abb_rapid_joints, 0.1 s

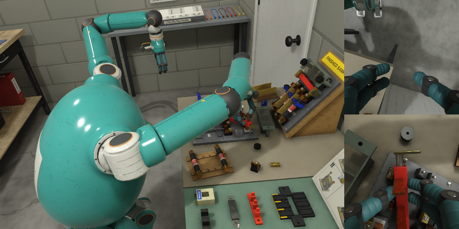R joints 120 17 -83 50 93 -106 -136, 557 0 59, -9 -33 -94, -97 -19 16, 13, tips 0 -15 145, 12 15 146, -12 14 146. L joints 98 120 -59 126 117 -94 -56, 333 396 170, 0 0 -100, 0 100 0, 34, tips 0 26 145, 12 -25 147, -12 -25 147. Torso joints 408. Base. Camera 82 -790 772, 18 79 -59, 95 -30 -11
T_ROB_R: MoveAbsJ [119.7,17.2,-82.5,49.6,93.1,-106.0,-135.6], vmax, fine, tool0;
T_ROB_R: g_MoveTo 12.7;
T_ROB_R: Set_thumb [0.0,-15.4,144.7];
T_ROB_R: Set_index [11.5,14.5,145.9];
T_ROB_R: Set_middle [-11.5,14.4,146.3];
T_ROB_L: MoveAbsJ [98.4,120.2,-58.7,125.9,116.7,-93.8,-56.1], vmax, fine, tool0;
T_ROB_L: g_MoveTo 34.1;
T_ROB_L: Set_thumb [0.0,26.2,145.5];
T_ROB_L: Set_index [11.5,-24.9,147.0];
T_ROB_L: Set_middle [-11.5,-25.2,146.6];
Set_torso [407.9];
Set_base [0.0,0.0,0.0];

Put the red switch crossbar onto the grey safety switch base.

T_ROB_R: MoveAbsJ [120.4,16.9,-81.9,47.9,93.6,-107.1,-136.4], vmax, fine, tool0;
T_ROB_R: g_MoveTo 0.3;
T_ROB_R: Set_thumb [0.0,-1.6,138.8];
T_ROB_R: Set_index [11.5,4.6,142.1];
T_ROB_R: Set_middle [-11.5,1.6,141.3];
T_ROB_L: MoveAbsJ [98.4,120.2,-58.7,126.0,116.7,-93.8,-56.1], vmax, fine, tool0;
T_ROB_L: g_MoveTo 34.4;
T_ROB_L: Set_thumb [0.0,25.6,145.4];
T_ROB_L: Set_index [11.5,-25.0,147.0];
T_ROB_L: Set_middle [-11.5,-24.6,146.6];
